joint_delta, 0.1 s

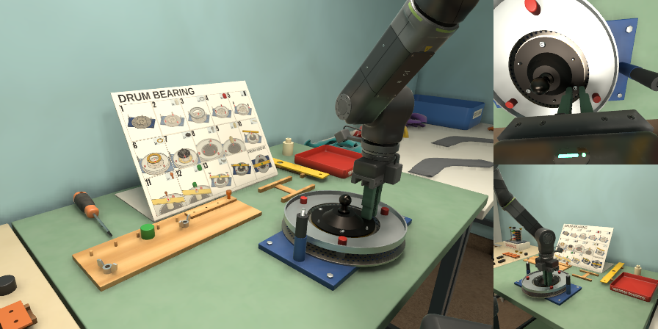R joints 53 33 106 0 41 156, 240 -351 903, 0 0 -100, -48 -88 0, 13. Torso joints 464. Base. Camera 320 348 1239, 24 -91 -34, -96 -27 2

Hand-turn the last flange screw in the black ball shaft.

R501501497497501245500 B500500500
